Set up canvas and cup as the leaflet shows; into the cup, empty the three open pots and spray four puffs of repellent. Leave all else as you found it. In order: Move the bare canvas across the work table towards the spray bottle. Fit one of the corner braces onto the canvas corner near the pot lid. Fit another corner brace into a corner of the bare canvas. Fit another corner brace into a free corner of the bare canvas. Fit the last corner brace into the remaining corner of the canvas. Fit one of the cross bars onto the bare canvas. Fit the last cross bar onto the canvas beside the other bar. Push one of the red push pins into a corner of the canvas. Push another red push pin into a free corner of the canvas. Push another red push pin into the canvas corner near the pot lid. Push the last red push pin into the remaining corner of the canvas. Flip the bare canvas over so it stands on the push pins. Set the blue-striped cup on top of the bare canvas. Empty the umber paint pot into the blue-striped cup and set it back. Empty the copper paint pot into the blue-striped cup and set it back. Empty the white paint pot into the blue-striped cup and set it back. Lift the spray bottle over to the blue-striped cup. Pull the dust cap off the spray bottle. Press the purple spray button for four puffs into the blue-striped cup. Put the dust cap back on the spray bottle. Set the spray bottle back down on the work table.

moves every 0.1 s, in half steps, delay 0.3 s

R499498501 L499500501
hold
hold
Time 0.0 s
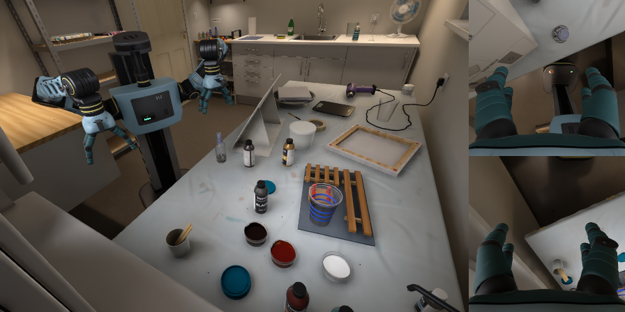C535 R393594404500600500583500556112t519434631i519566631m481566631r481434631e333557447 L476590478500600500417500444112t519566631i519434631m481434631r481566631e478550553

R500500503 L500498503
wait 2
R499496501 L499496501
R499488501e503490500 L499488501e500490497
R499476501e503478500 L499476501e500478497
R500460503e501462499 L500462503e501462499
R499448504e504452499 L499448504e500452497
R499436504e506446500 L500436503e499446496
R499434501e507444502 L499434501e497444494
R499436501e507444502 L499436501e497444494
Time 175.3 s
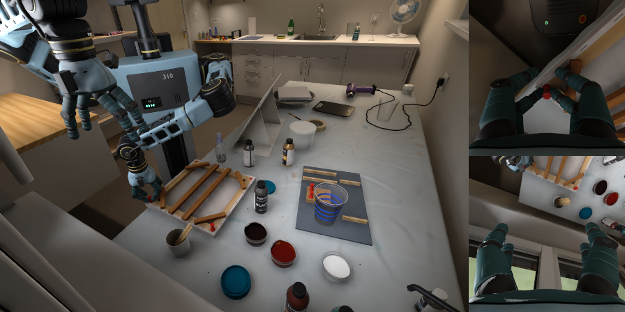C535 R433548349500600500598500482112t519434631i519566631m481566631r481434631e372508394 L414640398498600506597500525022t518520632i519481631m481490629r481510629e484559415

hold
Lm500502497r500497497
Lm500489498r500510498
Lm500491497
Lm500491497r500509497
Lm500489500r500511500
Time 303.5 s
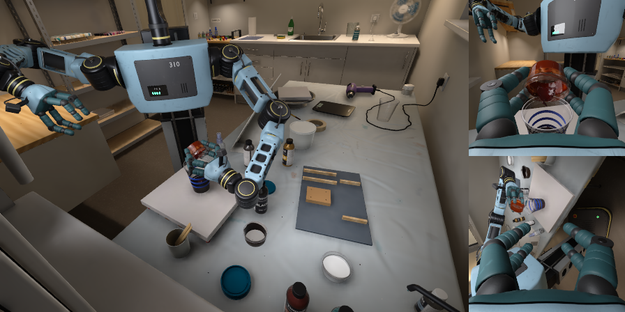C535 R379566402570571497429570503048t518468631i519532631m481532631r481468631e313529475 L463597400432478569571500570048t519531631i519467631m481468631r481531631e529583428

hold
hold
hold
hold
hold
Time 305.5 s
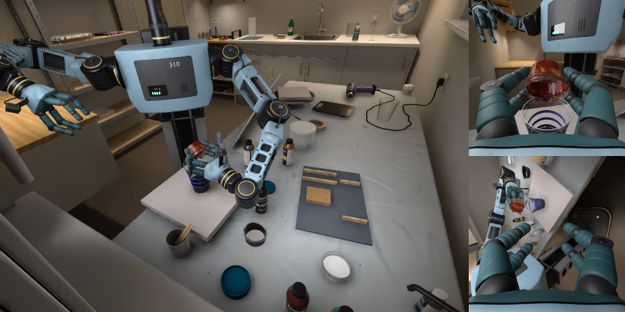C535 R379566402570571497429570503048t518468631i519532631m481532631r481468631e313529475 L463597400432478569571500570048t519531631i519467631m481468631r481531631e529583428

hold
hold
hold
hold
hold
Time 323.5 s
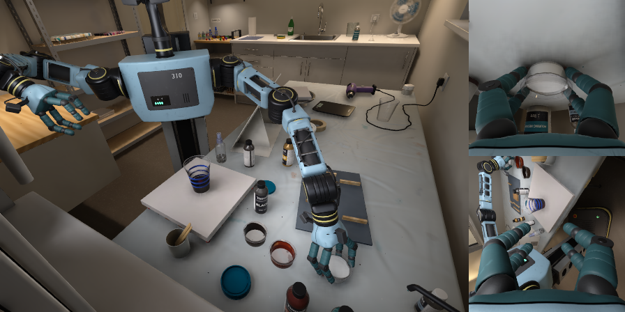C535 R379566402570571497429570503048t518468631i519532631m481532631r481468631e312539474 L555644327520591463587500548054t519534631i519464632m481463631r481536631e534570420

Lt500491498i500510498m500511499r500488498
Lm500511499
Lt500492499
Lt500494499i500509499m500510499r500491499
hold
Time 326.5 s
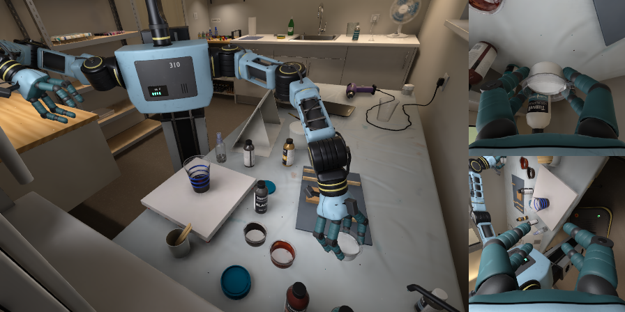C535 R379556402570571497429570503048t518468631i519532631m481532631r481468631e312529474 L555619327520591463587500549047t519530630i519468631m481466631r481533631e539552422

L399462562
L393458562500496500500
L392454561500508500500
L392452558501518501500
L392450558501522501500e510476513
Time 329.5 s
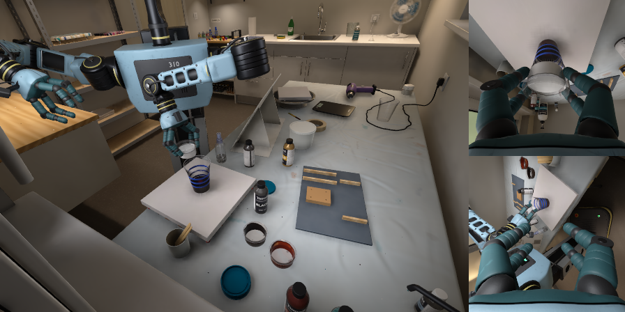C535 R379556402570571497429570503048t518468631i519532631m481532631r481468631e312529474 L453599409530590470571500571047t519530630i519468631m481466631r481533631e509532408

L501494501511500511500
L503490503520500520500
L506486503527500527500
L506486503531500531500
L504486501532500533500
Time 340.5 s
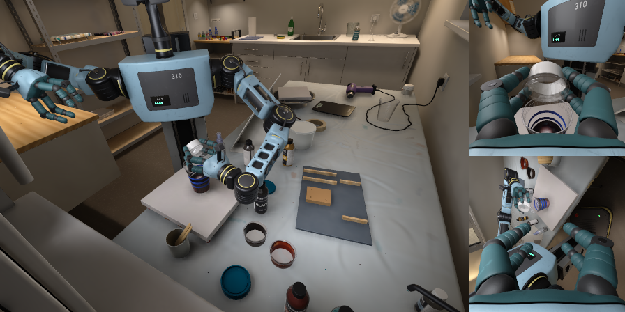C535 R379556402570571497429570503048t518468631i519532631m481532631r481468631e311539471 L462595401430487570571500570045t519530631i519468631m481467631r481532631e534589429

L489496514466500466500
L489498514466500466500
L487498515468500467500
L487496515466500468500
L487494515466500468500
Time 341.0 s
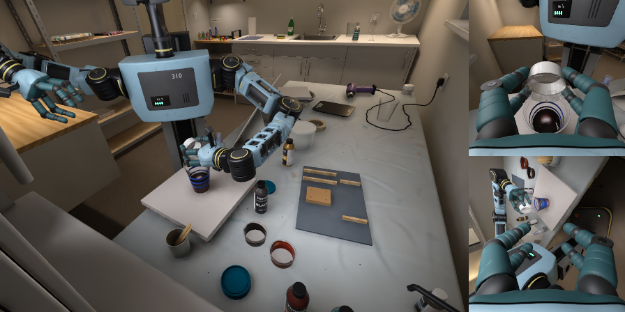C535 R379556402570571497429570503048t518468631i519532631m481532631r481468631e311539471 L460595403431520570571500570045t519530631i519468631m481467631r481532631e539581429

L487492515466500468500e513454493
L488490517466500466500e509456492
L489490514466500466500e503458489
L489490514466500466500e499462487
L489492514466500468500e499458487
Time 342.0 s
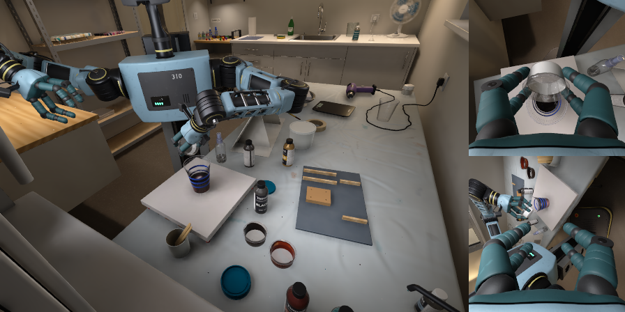C535 R379556402570571497429570503048t518468631i519532631m481532631r481468631e311540471 L455594408455577545571500570045t519530631i519468631m481467631r481532631e543565426

L494500511466500468500
L494500511465500467500
L494502508465500467500
L494504508468500467500
L496506507468500467500
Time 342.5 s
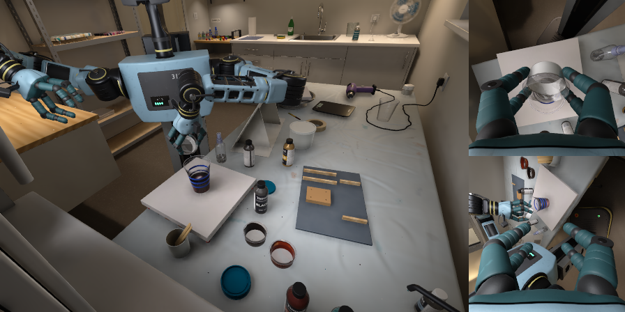C535 R379556402570571497429570503048t518468631i519532631m481532631r481468631e311539471 L454594409476594525571500570045t519530631i519468631m481467631r481532631e539558422

L497508506468500467500
L497508506465500467500
L499508504465500467500
L499504504466500468500e437450478
L501500504468500467500e437436484
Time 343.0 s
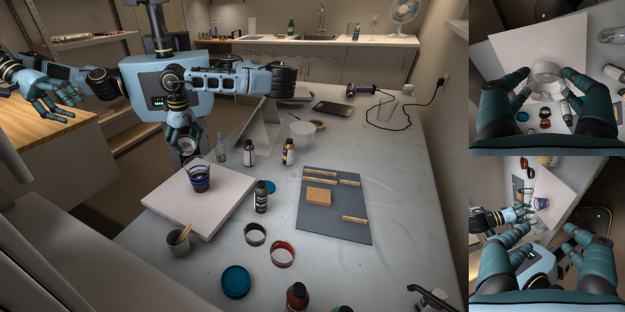C535 R379556402570571497429570503048t518468631i519532631m481532631r481468631e311539471 L453596410499600501571500570045t519530631i519468631m481467631r481532631e531550416

L501494504468500467500e429424491
L503488500469500469500e431420498
L509480486478500477500e456428509
L519472465487498487500e494450517
L530458437496496496500e529472522
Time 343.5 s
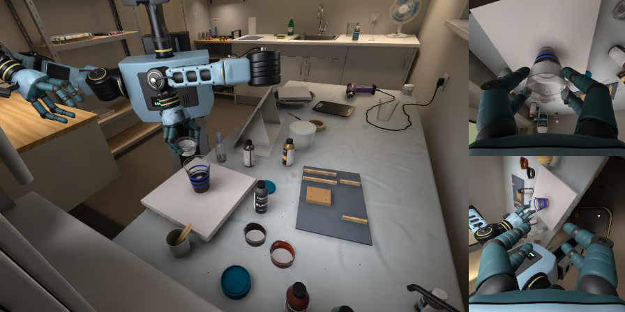C535 R379556402570571497429570503048t518468631i519532631m481532631r481468631e311540471 L453596410522595477571500570045t519530631i519468631m481467631r481532631e518539412

L542446414e545486523
L548436400499494501500
L548432395
L548432395497494500500
L551434395499496499500
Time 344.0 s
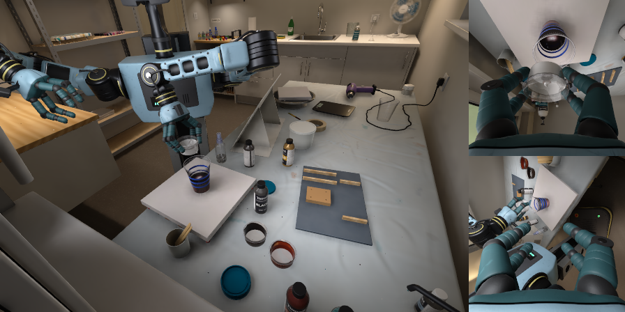C535 R379556402570571497429570503048t518468631i519532631m481532631r481468631e311540471 L458589399530591471570500571045t519530631i519468631m481467631r481532631e517529415

L566452399
L582474403
L597502413e546516519
L607520424e552522522
L611532431497502500500e555528525
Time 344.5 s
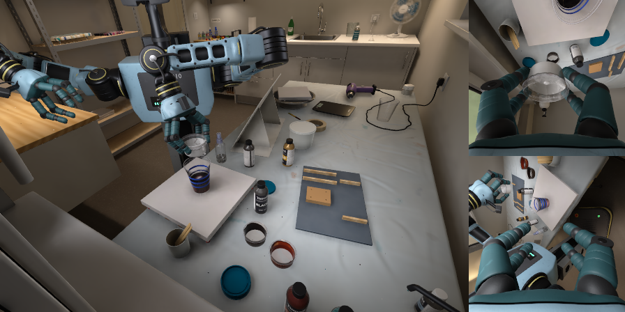C535 R378556402570571497429570503048t518468631i519532631m481532631r481468631e311540471 L469576377531591472568500574045t519530631i519468631m481467631r481532631e523528418

L614538434497504500500e551532523
L614540434e545530523
L614540434499504499500e538532519
L614540434e532540513
L614542434500504500500e527540510
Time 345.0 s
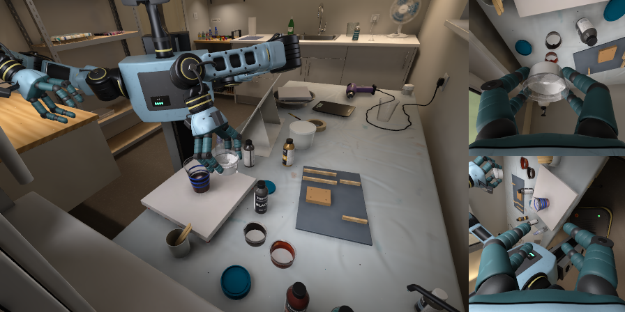C535 R379556402570571497429570503048t518468631i519532631m481532631r481468631e311539471 L490581360530591471568500573045t519530631i519468631m481467631r481532631e533533422

L614540434
L613542435499504499500
L612546438499504499500
L608554442499506499500
L601570452497512500500
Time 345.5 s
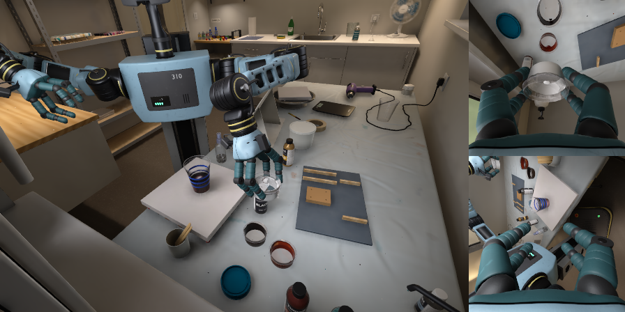C535 R379556402570571497429570503048t518468631i519532631m481532631r481468631e311540471 L513589346529591472570500571045t519530631i519468631m481467631r481532631e540540425

L594588462497518500500
L587602471497522500500
L582608476499522499500e504548499
L579610478499522499500e500548494
L578610477499524499500e490552490
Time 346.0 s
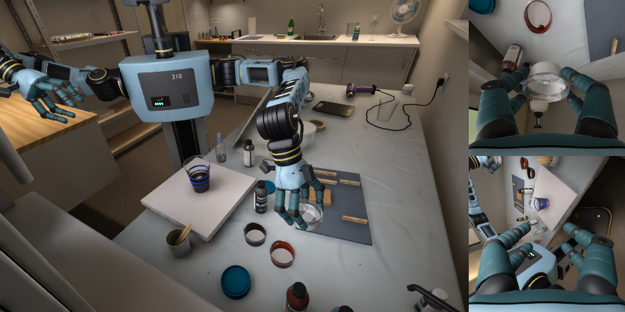C535 R379556402570571497429570503048t518468631i519532631m481532631r481468631e311540471 L534602334527591469575500566045t519530631i519468631m481467631r481532631e541547425

L574612478497524500500e483558483
L567616480497522500500
L547614488
L528608495
L511582500
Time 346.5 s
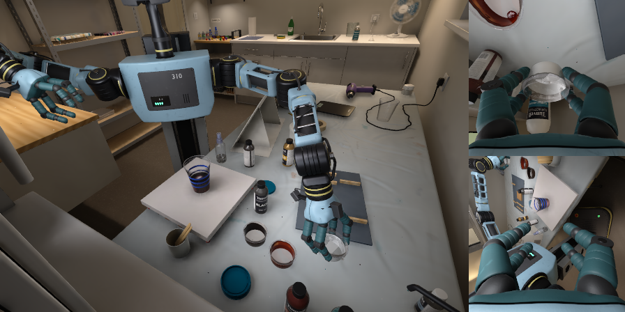C535 R379556402570571497429570503048t518468631i519532631m481532631r481468631e311539471 L552627328521591465586500552045t519530631i519468631m481467631r481532631e540560422

L501554501
L497530503
L497516503
hold
hold
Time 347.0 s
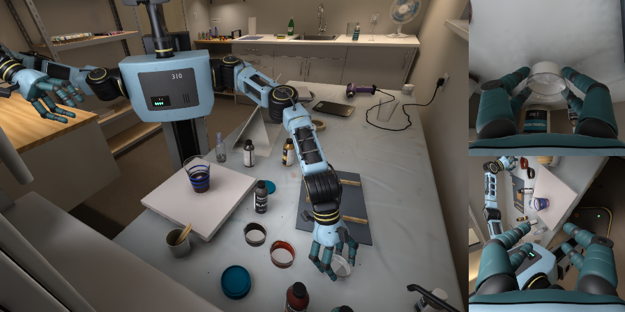C535 R379556402570571497429570503048t518468631i519532631m481532631r481468631e311539471 L555643327520591464587500549045t519530631i519468631m481467631r481532631e534569420

hold
hold
hold
hold
hold
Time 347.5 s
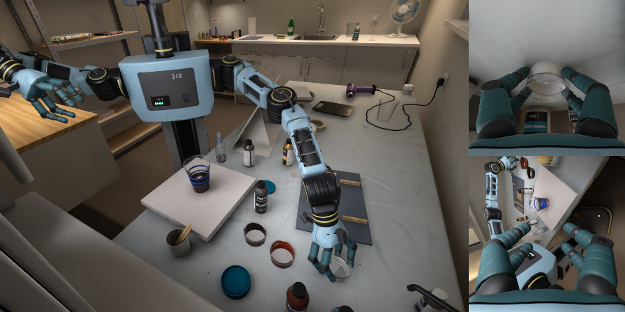C535 R379556402570571497429570503048t518468631i519532631m481532631r481468631e311539471 L555644327521591463587500549045t519529631i519468631m481467631r481531631e533570419

L501500501
hold
hold
L500500503
hold
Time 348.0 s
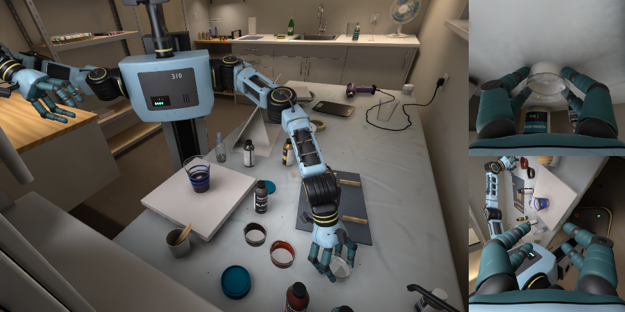C535 R379556402570571497429570503048t518468631i519532631m481532631r481468631e311539471 L555644327521591463587500549045t519529631i519468631m481467631r481531631e533570419

Lt500496499i500506499m500506499r500494499
Lt501500500i500499500m500501500r500501500
L500502503t500502500i500498500m500498500r500502500
Lt500504500i500496500m500496500r500504500
Lt500512500i500490500m500490500r500510500
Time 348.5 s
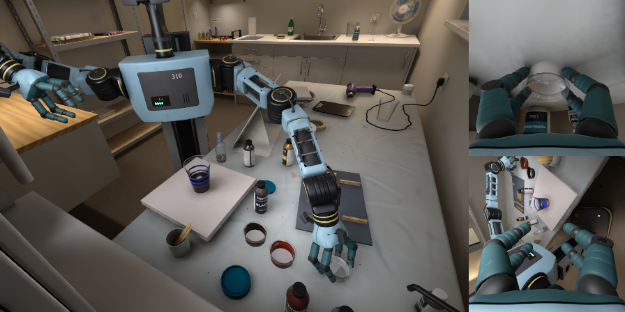C535 R379556402570571497429570503048t518468631i519532631m481532631r481468631e311539471 L555644327521591464587500549046t519529631i519468631m481467631r481532631e533570419

L500502503t500514500i500489500m500489500r500510500
Lt500514500i500489500m500493500r500506500
Lt499510500m500499500
Lm500502500
Lt500499500i500501500r500497500
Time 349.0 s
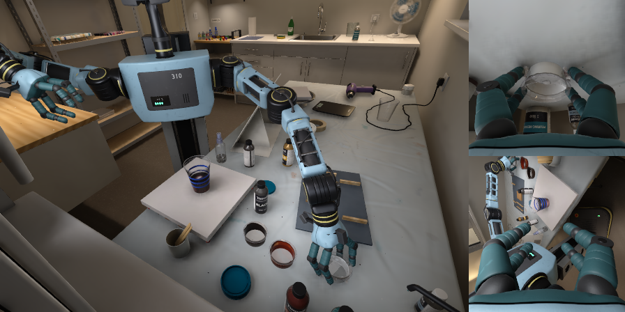C535 R379556402570571497429570503048t518468631i519532631m481532631r481468631e311539471 L555644327521591464587500549066t519541631i519458631m481457631r481541631e533570419

Lt500492500i500509500m500507500r500492500
Lt500489500i500512500m500510500r500489500
Li500512500
Lt500493500i500509500m500507500r500495500
L500490503t500494499i500508499m500506499r500494499
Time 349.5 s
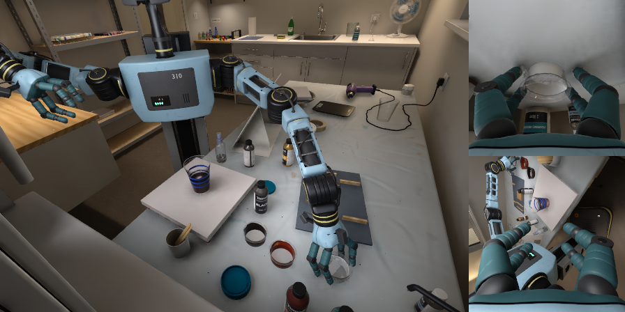C535 R379556402570571497429570503048t518468631i519532631m481532631r481468631e311539471 L555644327520591463587500549071t518544631i519457631m481459631r481538631e534570419

L500474503i500505499m500504499r500495499
L501444501t501500500i500499500m500499500r500499500
L501414501i500499500
L501392501t500501501
L500384503
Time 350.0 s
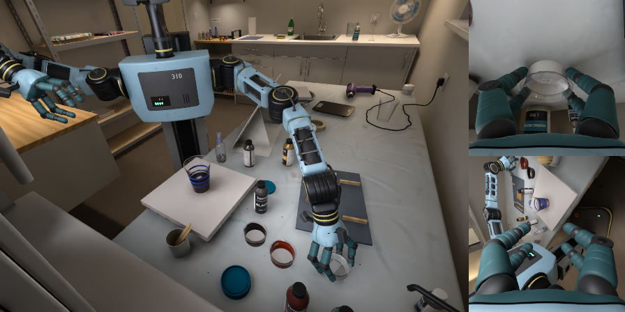C535 R379556402570571497429570503048t518468631i519532631m481532631r481468631e311539471 L555642327520591464587500549054t518535630i519465631m481466631r481533631e534569420

L500388503t500506500i500494500m500494500r500510500
L500398503i500493500r500511500e513452507
L501416501i500494500
L500438500t500502500i500498500r500503500
L500460503
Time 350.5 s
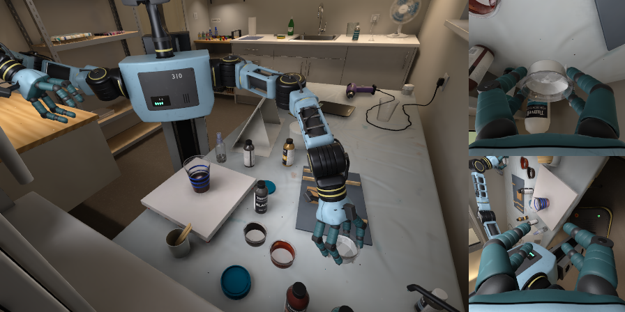C535 R379556402570571497429570503048t518468631i519532631m481532631r481468631e311539471 L555621327521591463587500549061t519538631i519462631m481462631r481537631e540560423

L499478501
hold
hold
hold
hold
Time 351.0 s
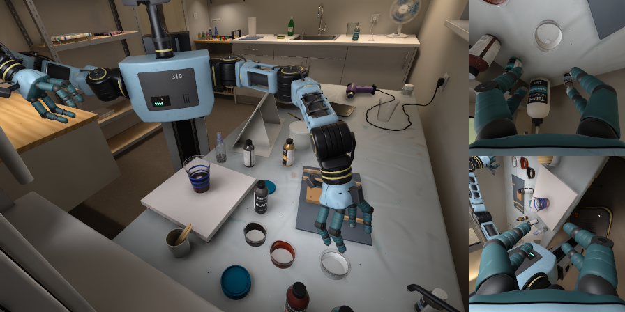C535 R379556402570571497429570503048t518468631i519532631m481532631r481468631e311540471 L555610327520591463587500549068t519542631i519458631m481459631r481543631e541554424

hold
L500498503
R501490501e500490497 L500490503e499490499
R501474501e499476496 L500474503e499476499
R500454503e499458496 L500454503e499458499
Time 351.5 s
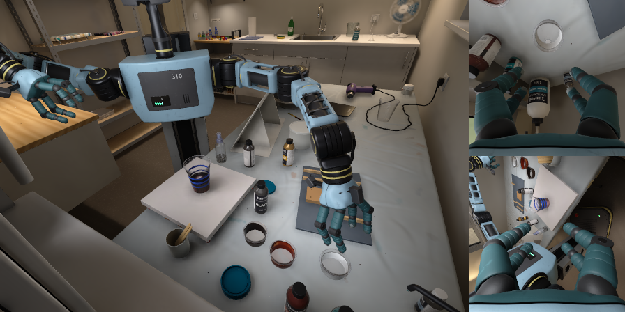C535 R379556402570571497429570503048t518468631i519532631m481532631r481468631e311540471 L555610327520591463587500549068t519542631i519458631m481459631r481543631e541554424

R500440503e497448494 L500438503e499446499
R500432503e499442493 L500430503e499440499
R500434503e499442493 L500434503e499440499
R500442503e500442497 L501442501e497442497
R500456503e500444503 L501456501e497450497
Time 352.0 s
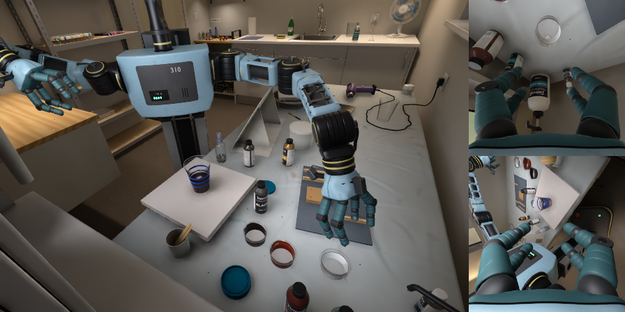C535 R379548402570571497429570503048t518468631i519532631m481532631r481468631e311534471 L555602327520591463587500549068t519542631i519458631m481459631r481543631e541548424

Re501462501
hold
hold
hold
hold
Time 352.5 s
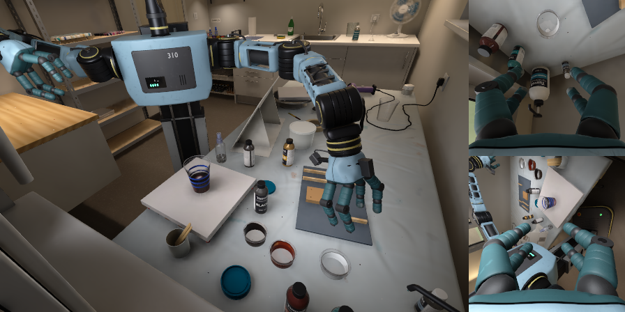C535 R379538402570571497429570503048t518468631i519532631m481532631r481468631e311523471 L555593327520591463587500549068t519542631i519458631m481459631r481543631e541537424

hold
hold
B495500503
B484501512
B468501525
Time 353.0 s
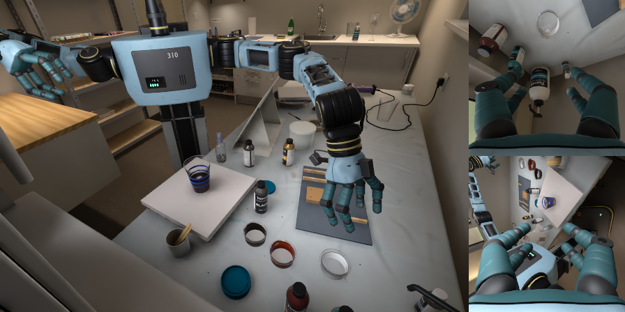C535 R379538402570571497429570503048t518468631i519532631m481532631r481468631e311522471 L555593327520591463587500549068t519542631i519458631m481459631r481543631e541537424

B453501536
B443500542
B440500544
B442500543
B450500538
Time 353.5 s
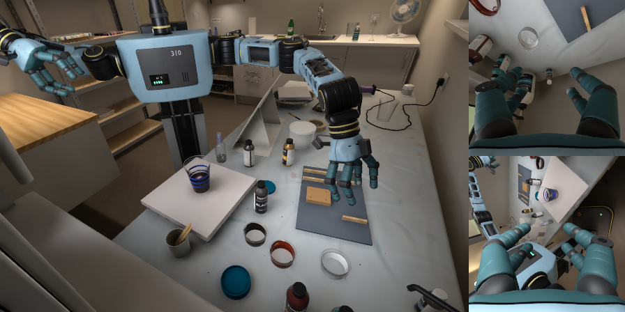C535 R384539412570571503429570498048t518468631i519532631m481532631r481468631e311522476 L566593350523591465583500556068t519542631i519458631m481459631r481542631e544537442

B463501528
B480501516
hold
R503502492
L500504494
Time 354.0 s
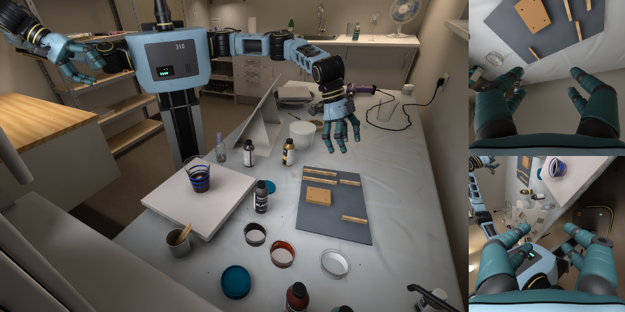C535 R389538433569571511430570488048t518468631i519532631m481532631r481468631e309522484 L577592395527591468575501566068t519542631i519458631m481459631r481542631e544537484

hold
hold
hold
hold
hold
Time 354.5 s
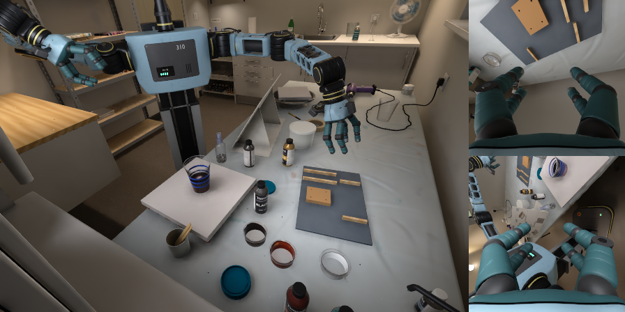C535 R390539431569571512430570488048t518468631i519532631m481532631r481468631e309522485 L578593394528591469575500566068t519542631i519458631m481459631r481542631e544537486

hold
hold
hold
hold
hold
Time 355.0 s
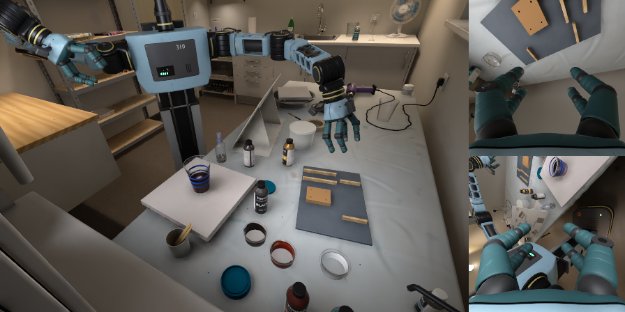C535 R390539431569571512430570488048t518468631i519532631m481532631r481468631e309522485 L578593395528591469575500566068t519542631i519458631m481459631r481542631e544537487

L481500513500494503500t500488500i500512500m500512500r500489500
L460502525503488506500
L430502543504480510500t500488500i500512500m500512500r500489500
L409502555507474513500t500495500i500505500m500505500r500490500
L395502564507470516500t500495500i500505500m500505500r500495500
